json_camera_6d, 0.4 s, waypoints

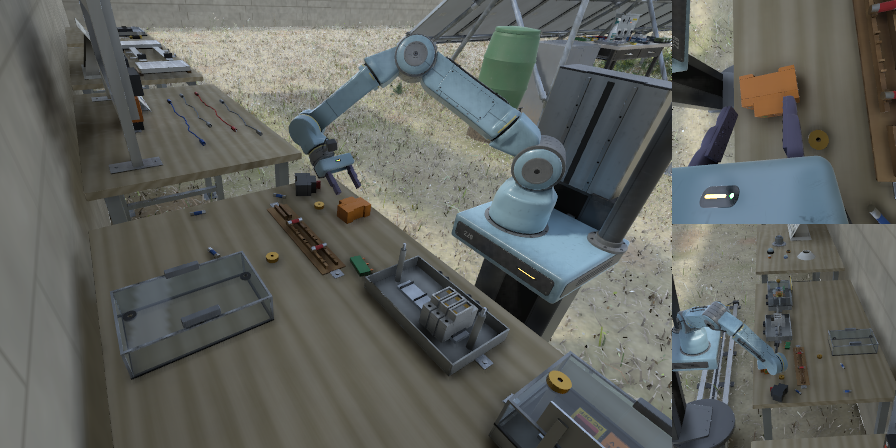R 7 -92 953, 45 88 -18, -80 30 -51, 56. Base. Camera 524, 5 -83 -56
{"arm": {"position": [0.007, -0.092, 0.953], "rotation": [0.396, -0.372, -0.840, -0.803, 0.303, -0.513], "gripper": 0.056}, "base": [0.000, 0.000, 0.000]}

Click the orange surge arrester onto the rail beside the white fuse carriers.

{"arm": {"position": [0.006, -0.054, 0.976], "rotation": [0.397, -0.372, -0.839, -0.803, 0.303, -0.514], "gripper": 0.056}, "base": [0.000, 0.000, 0.000]}
